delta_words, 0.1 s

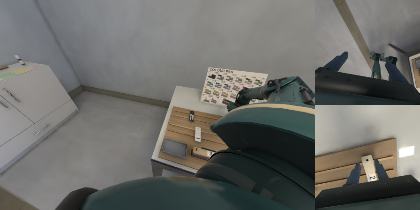R 522 559 497, 1 100 -1, 95 -1 -30, 41. L -493 211 33, 0 100 0, 82 0 57, 110. Base. Head -35 41. Camera 611, 0 66 75, 100 0 0

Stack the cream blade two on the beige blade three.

R right 2 down 17 away 3 tipaway 0 L right 0 B500500500
